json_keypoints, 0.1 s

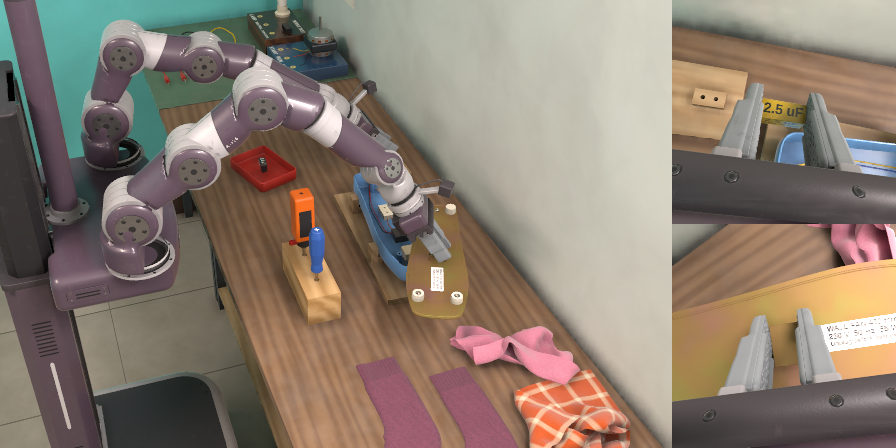R 633 -315 154, 51 -24 -82, -41 -91 1, 24. L 684 107 142, 76 0 -65, 1 -100 1, 36. Base. Camera 5 -1496 1206, 26 76 -60, 95 -32 1
{"right": {"points": [571.7, -286.2, 252.4, 642.3, -295.3, 153.3, 624.4, -335.1, 153.9]}, "left": {"points": [593.2, 107.0, 220.5, 684.1, 78.9, 142.3, 683.7, 134.7, 141.8]}, "base": [0.0, 0.0, 0.000]}

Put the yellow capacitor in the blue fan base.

{"right": {"points": [571.2, -286.1, 253.1, 637.3, -305.6, 154.3, 628.9, -324.2, 154.5]}, "left": {"points": [572.1, 55.6, 218.9, 662.8, 30.6, 141.0, 663.2, 76.5, 140.2]}, "base": [0.1, 0.0, 0.000]}
